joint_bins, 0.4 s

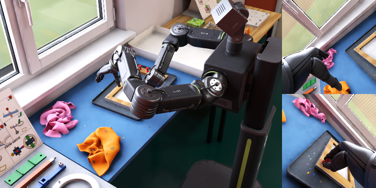R joints 91 -2 -109 96 48 -81 109, 472 119 60, 5 0 -100, 100 0 5, 4, tips 13 28 105, 19 45 106, 3 45 105, -11 39 102, -23 40 92. L joints 124 65 -111 116 78 -69 54, 518 264 256, 0 0 -100, -100 0 0, 81, tips 13 10 103, 18 -89 104, 3 -90 105, -11 -90 102, -24 -88 86. Torso joints 633. Base. Camera -282 1323 1193, 41 -68 -61, -86 -51 -1

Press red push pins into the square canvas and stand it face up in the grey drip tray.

131 131 127 120 145 145 120 0 128 128 128 128 128 128 128 128 128 128 128 128 128 128 128 128 128 128 128 128 128 128 255 128 128 128 128 128 128 128 128 128 128 128 128 128 128 128 128 128 128 128
